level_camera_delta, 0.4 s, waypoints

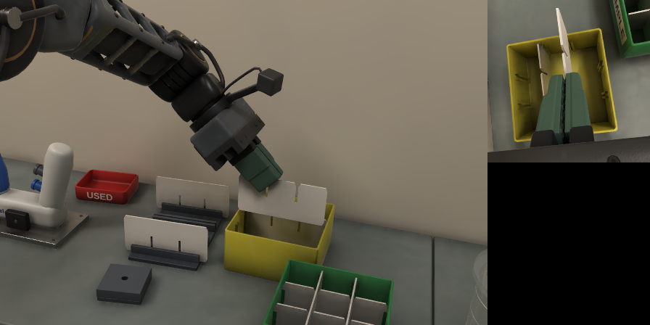R 43 335 679, 67 70 -22, -31 -1 -95, 1. Base. Camera 467, 2 42 91, 100 -4 0

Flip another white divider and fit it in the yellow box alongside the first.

R499516500500500500499 B500500500
